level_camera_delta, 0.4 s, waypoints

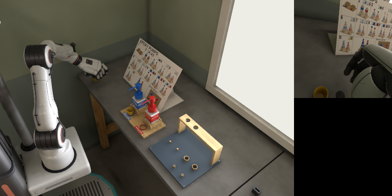R -335 1052 1352, 4 96 27, 100 -4 -2, 27, tips 23 33 155, 23 101 157, 9 62 105, -14 57 94, -30 55 85. Base. Camera 1942, -1 68 73, 100 1 0

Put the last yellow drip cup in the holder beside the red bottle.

R471508543502485502501t499500499m500500499r500500500l500500500 B500500500
